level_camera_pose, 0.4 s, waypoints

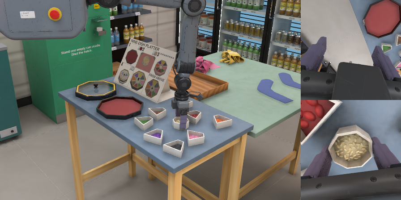R 147 796 1454, 0 100 0, 17 0 -99, 78. L -372 386 1636, 0 100 0, 100 0 10, 94. Base. Camera 1674, 0 42 91, 100 0 0
R537699614500600500517500401078 L407597659500600500600500510094 B500500500

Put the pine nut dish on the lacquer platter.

R537698613500600500517500401063
